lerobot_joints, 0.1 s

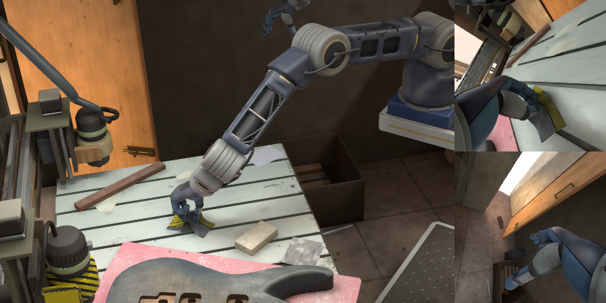R joints -39 24 -4 114 -61 22 90, 648 127 998, 0 0 -100, 100 0 0, 81, tips 13 -10 103, 18 89 104, 3 90 105, -11 90 102. L joints 67 70 -5 57 55 46 -96, 527 730 825, 0 0 -100, -99 -16 0, 7, tips 13 -28 105, 20 -48 106, 5 -47 106, -8 -34 56. Torso joints 544. Camera -395 1760 1914, 51 -66 -55, -82 -57 -7
{"right_j1.pos": -39.0, "right_j2.pos": 23.9, "right_j3.pos": -3.6, "right_j4.pos": 113.9, "right_j5.pos": -61.2, "right_j6.pos": 22.2, "right_j7.pos": 89.9, "right_grip.pos": 100, "right_thumb_x.pos": 12.5, "right_thumb_y.pos": -10.3, "right_thumb_z.pos": 103.3, "right_index_x.pos": 17.8, "right_index_y.pos": 89.0, "right_index_z.pos": 104.3, "right_middle_x.pos": 3.3, "right_middle_y.pos": 89.6, "right_middle_z.pos": 105.3, "right_ring_x.pos": -10.6, "right_ring_y.pos": 89.9, "right_ring_z.pos": 102.2, "left_j1.pos": 67.2, "left_j2.pos": 69.7, "left_j3.pos": -5.3, "left_j4.pos": 57.2, "left_j5.pos": 54.7, "left_j6.pos": 46.2, "left_j7.pos": -96.1, "left_grip.pos": 9, "left_thumb_x.pos": 12.6, "left_thumb_y.pos": -27.7, "left_thumb_z.pos": 104.8, "left_index_x.pos": 20.1, "left_index_y.pos": -47.9, "left_index_z.pos": 105.6, "left_middle_x.pos": 5.2, "left_middle_y.pos": -47.4, "left_middle_z.pos": 105.6, "left_ring_x.pos": -8.4, "left_ring_y.pos": -33.9, "left_ring_z.pos": 55.7, "t1.pos": 544.2}

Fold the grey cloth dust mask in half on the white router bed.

{"right_j1.pos": -39.0, "right_j2.pos": 23.9, "right_j3.pos": -3.6, "right_j4.pos": 113.9, "right_j5.pos": -61.2, "right_j6.pos": 22.2, "right_j7.pos": 89.9, "right_grip.pos": 100, "right_thumb_x.pos": 12.5, "right_thumb_y.pos": -10.3, "right_thumb_z.pos": 103.3, "right_index_x.pos": 17.8, "right_index_y.pos": 89.0, "right_index_z.pos": 104.3, "right_middle_x.pos": 3.3, "right_middle_y.pos": 89.6, "right_middle_z.pos": 105.3, "right_ring_x.pos": -10.6, "right_ring_y.pos": 89.9, "right_ring_z.pos": 102.2, "left_j1.pos": 67.2, "left_j2.pos": 68.8, "left_j3.pos": -5.4, "left_j4.pos": 57.6, "left_j5.pos": 54.5, "left_j6.pos": 46.6, "left_j7.pos": -95.7, "left_grip.pos": 1, "left_thumb_x.pos": 12.6, "left_thumb_y.pos": -33.7, "left_thumb_z.pos": 104.8, "left_index_x.pos": 20.1, "left_index_y.pos": -41.9, "left_index_z.pos": 105.6, "left_middle_x.pos": 5.2, "left_middle_y.pos": -41.4, "left_middle_z.pos": 105.6, "left_ring_x.pos": -8.1, "left_ring_y.pos": -33.9, "left_ring_z.pos": 55.9, "t1.pos": 544.2}
